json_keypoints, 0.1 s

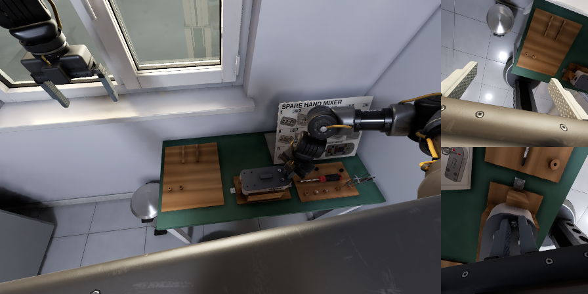R 379 -338 130, 0 0 -100, -91 -41 0, 14. L 531 252 481, 0 0 -100, 0 -100 0, 110. Base. Camera 119 -13 802, 54 -10 -84, -18 -98 0
{"right": {"points": [379.4, -338.5, 249.7, 394.5, -331.4, 129.7, 363.7, -345.3, 129.8]}, "left": {"points": [531.4, 252.4, 601.3, 531.3, 187.4, 481.3, 531.3, 317.4, 481.2]}, "base": [0.0, 0.0, 0.000]}

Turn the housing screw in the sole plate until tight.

{"right": {"points": [378.5, -338.4, 250.6, 388.6, -324.4, 130.6, 369.7, -352.4, 130.5]}, "left": {"points": [531.4, 252.4, 601.4, 531.3, 187.3, 481.5, 531.3, 317.3, 481.4]}}
